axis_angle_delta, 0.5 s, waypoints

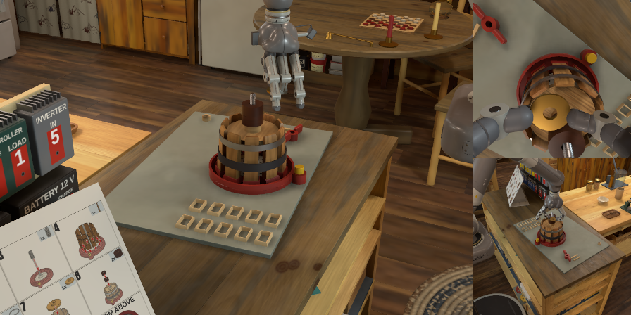R 587 12 231, -2 3 -100, -62 78 3, 34, tips 0 -32 158, 30 100 173, 0 26 160, -30 101 174. Base. Camera 78 1393 806, 36 -81 -46, -91 -41 1

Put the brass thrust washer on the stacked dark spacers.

position: 3.5 6.3 2.3; rotation: -0.22 0.97 -0.12 0.3; gripper: 1.9; thumb: 0.0 0.3 -0.1; middle: 0.0 -0.6 -0.2; ring: 0.0 0.0 0.0
base: 0.0 0.0 0.0
